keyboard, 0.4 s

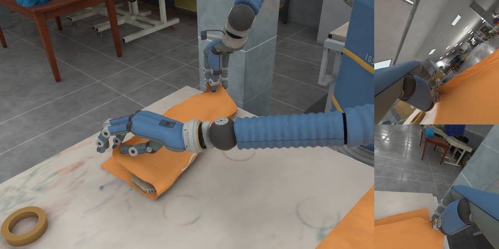R 61 652 1170, -10 99 -14, -22 11 97, 0, tips 28 73 196, 37 94 200, 7 88 198, -22 83 193. L -217 656 798, -67 74 5, 70 66 -27, 10, tips 34 -87 187, 38 -109 202, 7 -138 199, -22 -139 194. Camera 737, -3 58 82, 100 6 0

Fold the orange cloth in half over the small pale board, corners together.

R> a15 f24 w12 i1 e13 l3 L> a14 f27 w13 q1 x10
